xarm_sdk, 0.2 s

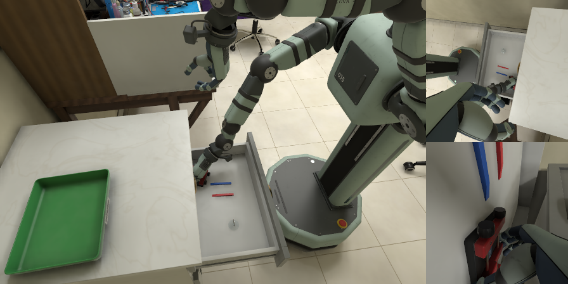R 634 8 14, 63 -28 -72, 42 91 1, 67, tips 12 -4 105, 18 76 105, 4 75 106, -10 70 102. L 582 54 514, 67 -39 -63, 57 -26 78, 26, tips 13 -20 105, 20 -58 105, 5 -58 105, -8 -34 55. Camera 596 516 851, -7 -62 -78, -99 13 -1
right.set_servo_cartesian([633.8, 7.9, 13.9, 179.0, 43.9, 154.8])
right.set_gripper_position(710)
right.move_thumb(12.4, -4.0, 104.5)
right.move_index(17.9, 76.5, 105.5)
right.move_middle(3.7, 75.4, 105.8)
right.move_ring(-10.3, 70.0, 102.2)
left.set_servo_cartesian([582.2, 53.9, 514.0, 128.9, 2.9, 62.3])
left.set_gripper_position(273)
left.move_thumb(12.9, -19.9, 104.9)
left.move_index(20.1, -58.3, 105.5)
left.move_middle(5.4, -58.5, 105.4)
left.move_ring(-8.4, -33.6, 54.9)

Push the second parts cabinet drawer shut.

right.set_servo_cartesian([633.5, 8.1, 13.8, 179.2, 43.8, 154.9])
right.set_gripper_position(716)
right.move_thumb(11.8, -3.4, 104.8)
right.move_index(17.8, 76.8, 105.5)
right.move_middle(3.7, 75.9, 105.7)
right.move_ring(-10.3, 72.0, 102.2)
left.set_servo_cartesian([582.2, 54.0, 513.9, 128.9, 2.9, 62.3])
left.set_gripper_position(275)
left.move_thumb(12.8, -19.7, 104.9)
left.move_index(20.1, -58.5, 105.5)
left.move_middle(5.4, -58.5, 105.6)
left.move_ring(-8.4, -33.6, 55.0)
